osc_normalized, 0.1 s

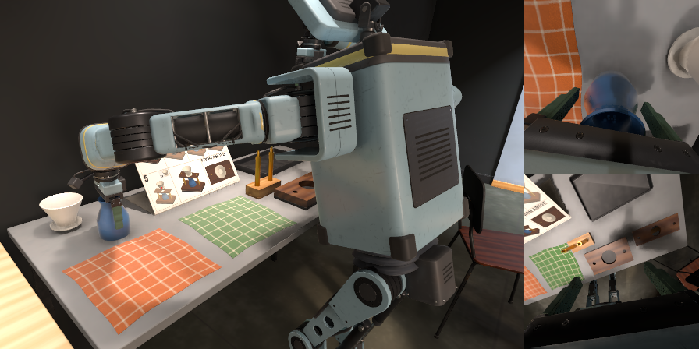R 431 -196 426, 0 0 -100, 0 -100 0, 110. L 492 546 61, 1 0 -100, 100 0 1, 110. Base. Camera -418 752 531, 71 -61 -36, -64 -77 4

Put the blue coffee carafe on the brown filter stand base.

[0.000, 0.000, 0.000, 0.000, 0.000, 0.000, -1.00, 0.001, 0.000, -0.008, 0.000, 0.000, 0.000, -1.00, 0.000, 0.000, 0.000]
